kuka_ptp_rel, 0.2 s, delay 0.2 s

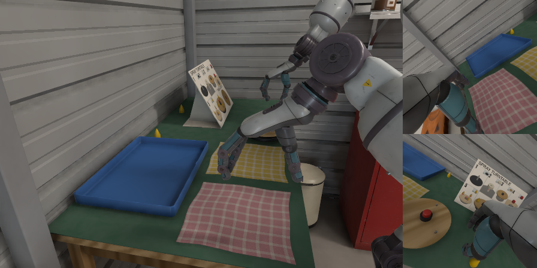R joints 29 117 -57 130 17 -26 102, 411 -578 955, 0 0 -100, 95 -31 0, 45, tips 21 25 153, 30 90 154, 6 91 154. L joints 49 43 -35 128 35 -90 39, 609 158 997, 0 1 -100, -98 21 0, 119, tips 22 14 152, 30 -130 154, 6 -130 154. Torso joints 517. Base. Camera 716 654 1290, 3 -92 -38, -100 -2 -3

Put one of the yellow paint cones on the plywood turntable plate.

R: PTP_REL {A1 2.40, A2 -1.43, A3 -4.71, A4 -2.57, A5 -2.58, A6 0.11, A7 2.71}
R: GRIP(45.2)
L: PTP_REL {A1 0.00, A2 0.10, A3 0.12, A4 0.12, A5 0.09, A6 0.00, A7 0.01}
